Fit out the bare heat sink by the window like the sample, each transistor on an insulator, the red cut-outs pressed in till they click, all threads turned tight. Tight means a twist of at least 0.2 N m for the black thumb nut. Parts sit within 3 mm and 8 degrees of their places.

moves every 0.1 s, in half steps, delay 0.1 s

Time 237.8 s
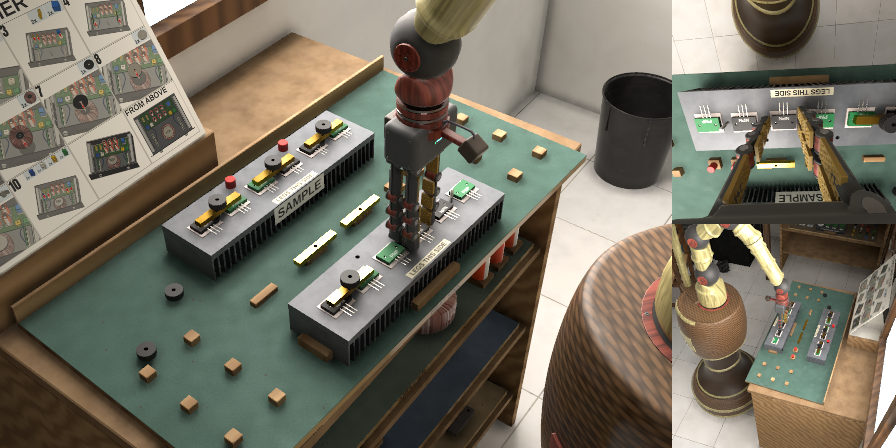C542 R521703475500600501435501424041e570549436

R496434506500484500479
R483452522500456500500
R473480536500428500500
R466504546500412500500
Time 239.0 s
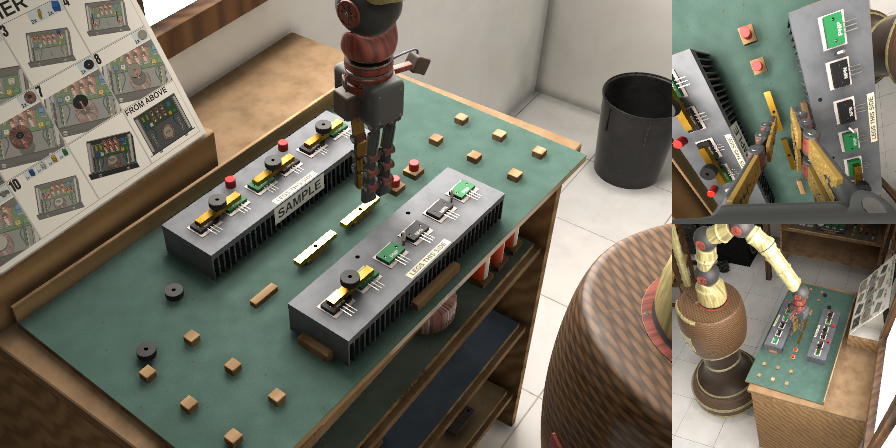C542 R504705496500600499566499425020e556559452

R495534509501480502500
R501516502
hold
hold
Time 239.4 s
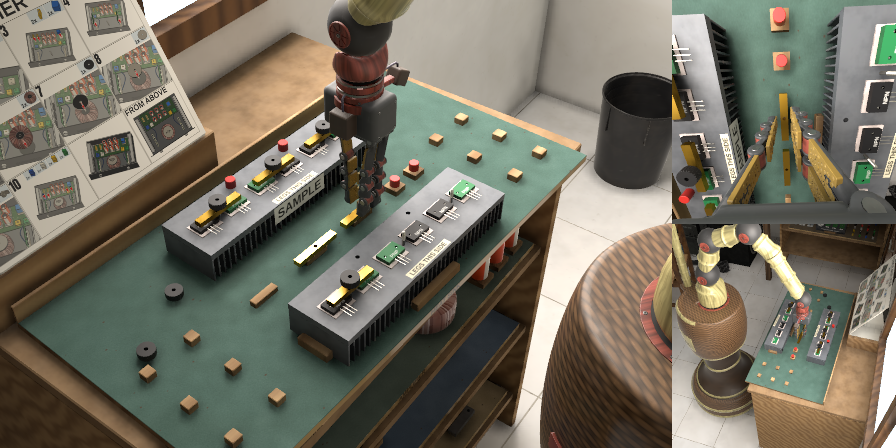C542 R502712498500600499576499435020e553562454

hold
hold
R502502499502498499500
R502508499
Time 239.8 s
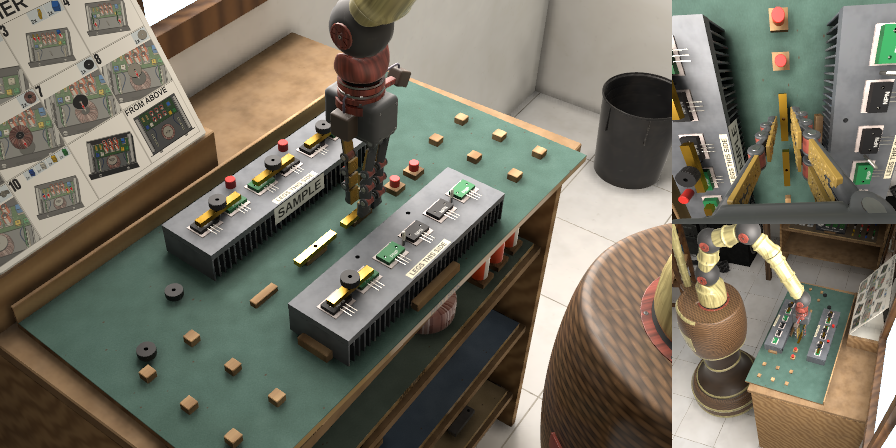C542 R503712498500600500576500435020e553562454

R501512497
R501510497
R502508499
R504506499
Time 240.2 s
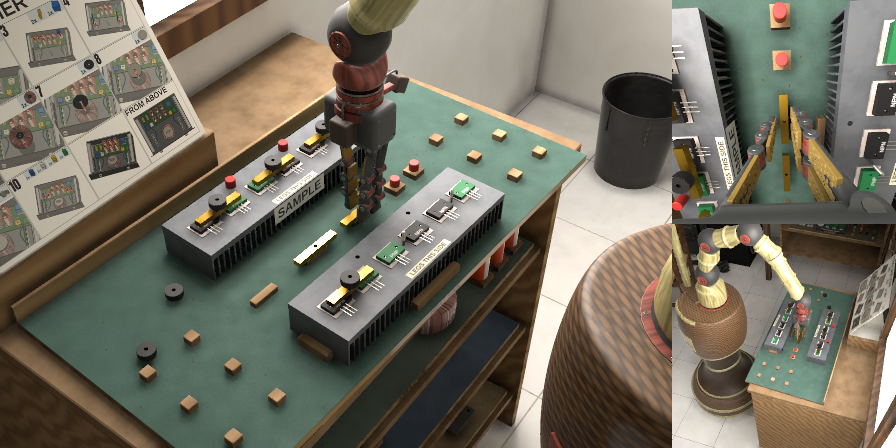C542 R502715498500600500577500436020e552564455

hold
hold
R502496499500500500480
hold
hold
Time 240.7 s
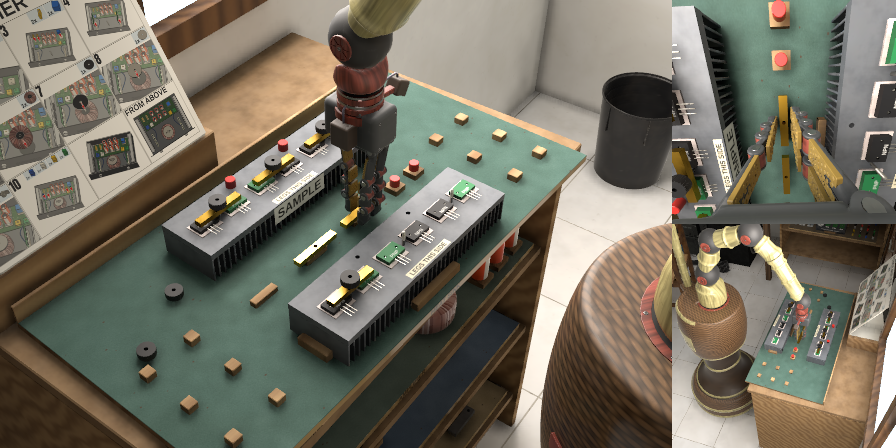C542 R502716498500600500577500436020e552564455

hold
hold
hold
hold
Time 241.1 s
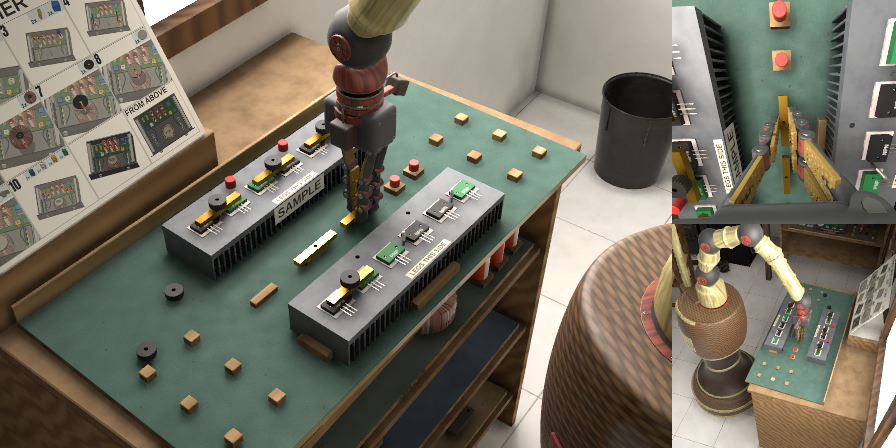C542 R502716498500600500577500436012e552564455

hold
hold
hold
R503484497
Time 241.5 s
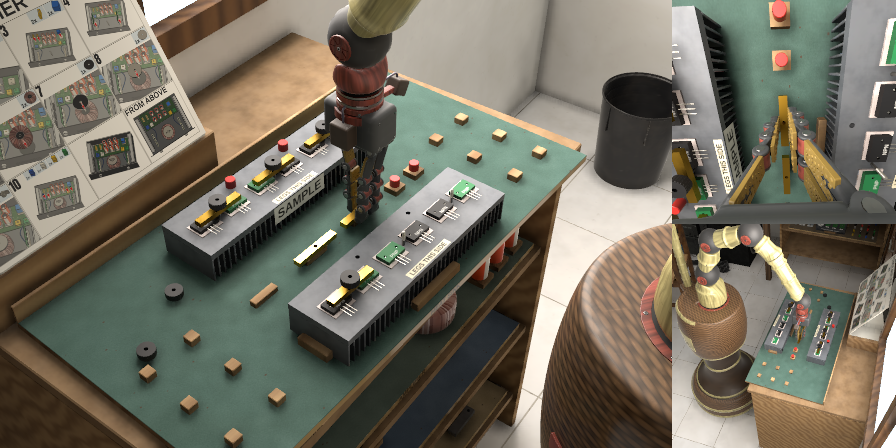C542 R502716498500600500577500436011e552564455

R503468497
R508446488
R514434475
R523430454
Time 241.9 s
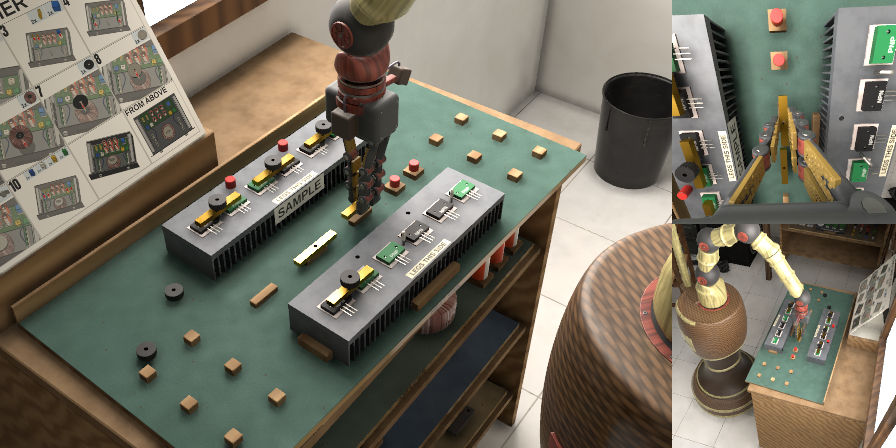C542 R504707496500600500577500436011e556558451

R533438436
R539454420
R542468415
R539482420
